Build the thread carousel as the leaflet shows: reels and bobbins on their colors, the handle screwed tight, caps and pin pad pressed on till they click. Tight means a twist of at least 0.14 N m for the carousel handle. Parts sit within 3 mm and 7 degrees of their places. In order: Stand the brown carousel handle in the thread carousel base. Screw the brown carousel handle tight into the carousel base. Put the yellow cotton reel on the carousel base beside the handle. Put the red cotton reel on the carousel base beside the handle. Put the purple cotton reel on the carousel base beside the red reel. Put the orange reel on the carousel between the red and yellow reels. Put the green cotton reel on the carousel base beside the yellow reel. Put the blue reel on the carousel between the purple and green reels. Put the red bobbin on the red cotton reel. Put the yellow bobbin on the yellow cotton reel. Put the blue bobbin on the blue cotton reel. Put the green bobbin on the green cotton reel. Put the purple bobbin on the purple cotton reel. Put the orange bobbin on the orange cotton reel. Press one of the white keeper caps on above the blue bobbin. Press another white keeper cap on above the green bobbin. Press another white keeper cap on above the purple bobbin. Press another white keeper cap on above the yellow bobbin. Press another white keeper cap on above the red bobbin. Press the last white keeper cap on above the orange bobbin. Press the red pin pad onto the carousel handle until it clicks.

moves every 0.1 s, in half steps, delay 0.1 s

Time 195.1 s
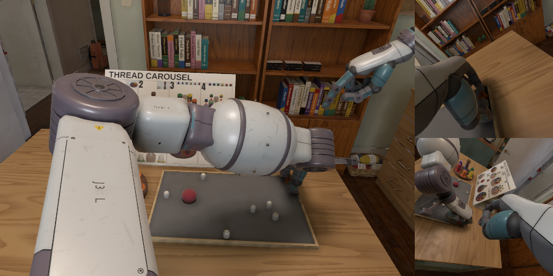C530 R602568417500600500404500528000t544596617i540636650m508550580e691550330 L564630413499599512509512401006t524462632i527426634m509446589e462545341

Lm500500496
Lt501495499i501505499m500500496
L500498500m500500496e503490500
L499488501m500500496
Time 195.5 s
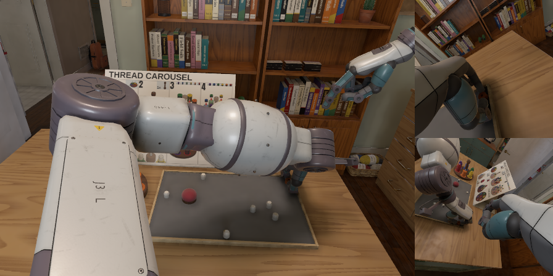C530 R602568417500600500404500528000t544596617i540636650m508550580e691550330 L564630413499599512510512401005t524461632i527426635m509446584e463545341

L494476500i501506498m500500496
L481466496
L464462494m500499498
L439460492e447474472
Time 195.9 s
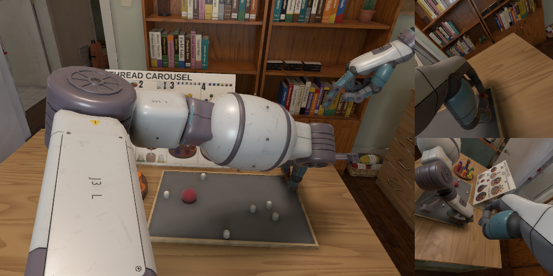C530 R602568417500600500404500528000t544596617i540636650m508550580e691550330 L562624412499599512510512401005t524462633i527427635m509446579e459541339

Re501500499 L420460491500498500500e432470461
L405462488e419472455
L399468485e413482446
L395468486e415486442
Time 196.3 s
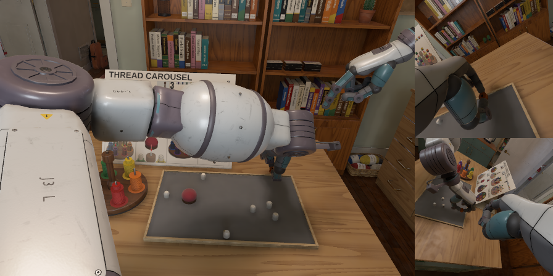C530 R602568417500600500404500528000t544596617i540636650m508550580e691550330 L545616410499599513510513401005t524462633i527427635m509445579e443536330

L395470486499498501500e417486439
L393472485e419490435
L393476485e420492430
L392478487500498500500e423496428
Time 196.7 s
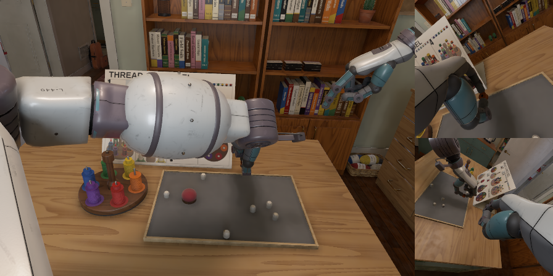C530 R602568417500600500404500528000t544596617i540636650m508550580e691550330 L526611408499599513511513401005t524462633i527427635m509445579e430534320

L392476487e430494426
L393480485e435498426
L392480487497498500500e435506423
L392478487e439508421
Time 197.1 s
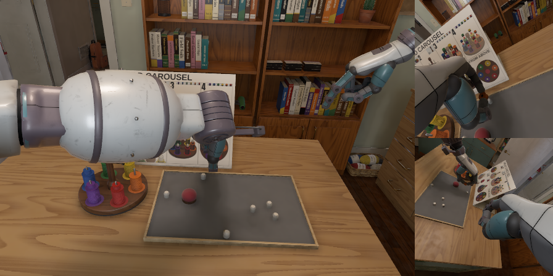C530 R602568417500600500404500528000t544596617i540636650m508550580e691550330 L504607405499599513512513402005t524462633i527427635m509445579e415534305

L391480485500498500500e445508421
L392484484500498500500e451512424
L393486485e455514425
L396492488499498501500e461516431
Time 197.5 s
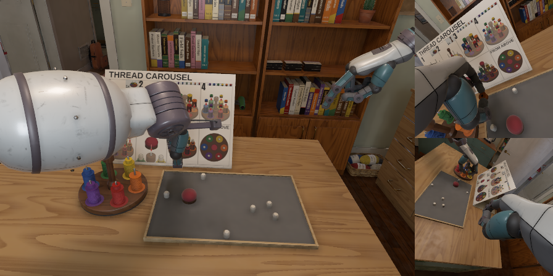C530 R602568417500600500404500528000t544596617i540636650m508550580e691550330 L479602401499599512513512402005t524462633i527427635m509445579e400536285

L405496488e467516436
L419502490500498500500e473514444
L433506492500498500500
L453516494
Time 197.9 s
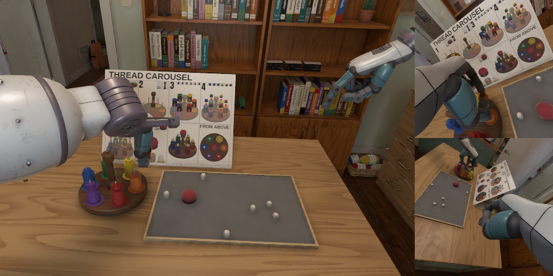C530 R602568417500600500404500528000t544596617i540636650m508550580e691550330 L460602399499599512514512402005t524462633i527427635m509445579e395540273

L470522497
L487526499
L496526499
L500516500
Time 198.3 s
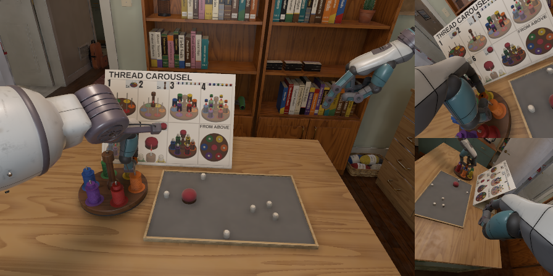C530 R602568417500600500404500528000t544596617i540636650m508550580e691550330 L455606398498599512515512402005t524462633i527427635m509445579e393542271

hold
hold
hold
L500504500
L499506501
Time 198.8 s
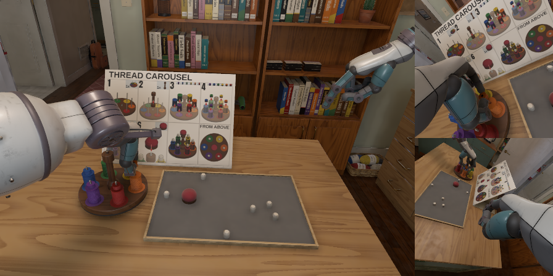C530 R602568417500600500404500528000t544596617i540636650m508550580e691550330 L455608398498599512515512402005t524462633i527427635m509445579e393543271

L499510501
L500510500
L500512500
L500510500
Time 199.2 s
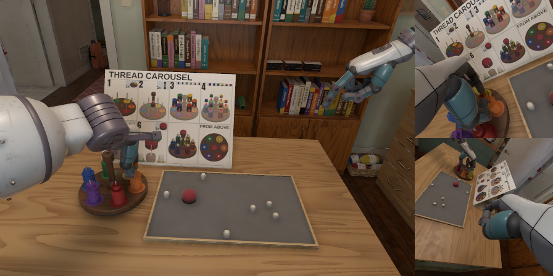C530 R602568417500600500404500528000t544596617i540636650m508550580e691550330 L455610398498599512515512402005t524462633i527427635m509445579e393544272

L500508500
hold
hold
hold
L500506500
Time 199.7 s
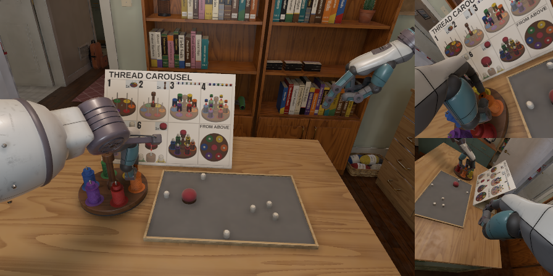C530 R602568417500600500404500528000t544596617i540636650m508550580e691550330 L455611398498599512515512402005t524462633i527427635m509445579e393544272

L500514500e500496500
L500518500
L500516500
L500514500
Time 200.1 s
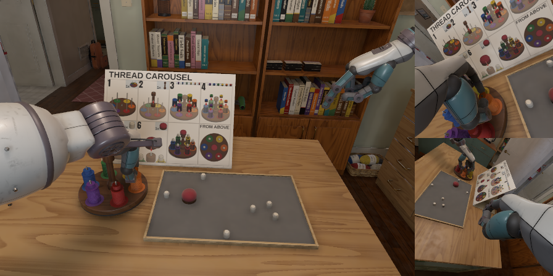C530 R602568417500600500404500528000t544596617i540636650m508550580e691550330 L455614398498599512515512402005t524462633i527427635m509445579e393544272

L499508501t500496499i500504498m500499500
Lt500499500i500501500m500499500
Lt500501500i500499500m500501500
Lm500501500
